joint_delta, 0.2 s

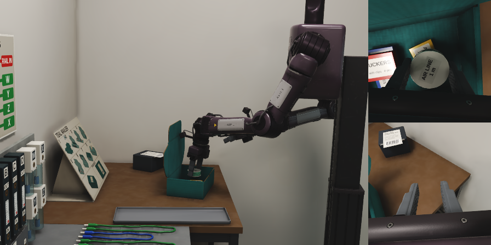R joints -32 15 -35 119 66 -21 2, 375 -243 178, 75 -43 -50, -50 -87 0, 34. L joints 23 -4 -39 64 -27 -73 48, 503 -50 66, 18 -5 -98, -31 -95 -1, 57. Torso joints 939. Base. Camera 204 1823 589, 18 -97 -16, -98 -19 3

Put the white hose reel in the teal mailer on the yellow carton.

R499500500501500501500500 L507501481465519534495497 B500500500
